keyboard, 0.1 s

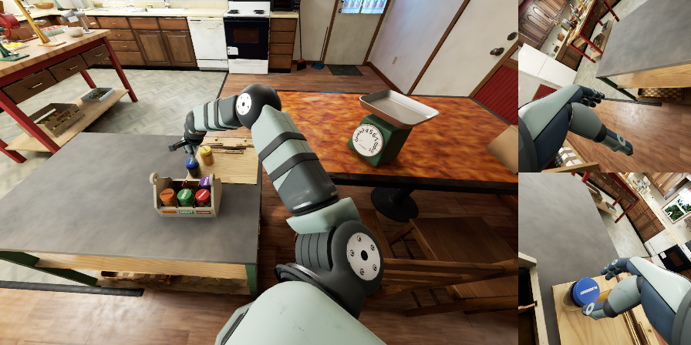R -279 512 552, -9 99 -7, -54 1 84, 59, tips 13 4 105, 20 76 105, 5 75 106, -8 33 55. L -544 357 -79, 0 100 0, 77 0 -64, 81, tips 13 10 103, 18 -89 104, 3 -89 105, -11 -90 102. Base. Head -50 48. Camera 639, 0 74 67, 100 0 0

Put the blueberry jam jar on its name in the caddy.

R> a2 f5 s1
